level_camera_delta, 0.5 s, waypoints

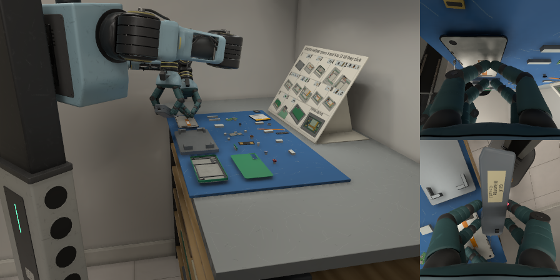R -149 321 1212, -6 97 -25, -99 -2 13, 32, tips 19 -19 130, 19 29 131, -19 32 133, -19 -21 131. L -80 359 1318, 13 76 -63, 98 -1 19, 0, tips 18 8 130, 19 -6 129, -19 -8 131, -19 9 131. Base. Camera 401, 0 33 94, 100 1 0

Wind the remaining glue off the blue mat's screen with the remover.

R502506489500500500484t500513495i500482495m500491499r500508497 L500504499500500500502t500501501i500497502m500500500r500500500 B500500500
